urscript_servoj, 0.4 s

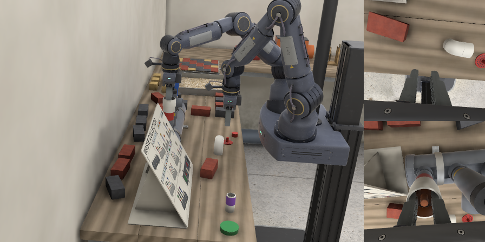R joints -35 63 -7 50 -11 78 34, 560 83 251, 0 0 -100, 0 -100 0, 20. L joints -36 25 -13 128 -21 38 42, 322 99 182, 1 0 -100, 0 -100 0, 19. Torso joints 563. Base. Camera 415 1753 859, 5 -92 -38, -100 -7 5
servoj([-0.6127, 1.0988, -0.1213, 0.8645, -0.1941, 1.3692, 0.5992]) # right
rq_move(208) # right
servoj([-0.6345, 0.4350, -0.2300, 2.2300, -0.3714, 0.6585, 0.7338]) # left
rq_move(212) # left
set_torso([0.563])
set_base([0.000, 0.000, 0.0000])

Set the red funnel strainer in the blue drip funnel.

servoj([-0.6150, 1.0945, -0.1209, 0.8469, -0.1934, 1.3904, 0.5966]) # right
rq_move(210) # right
set_base([0.000, 0.000, 0.0003])
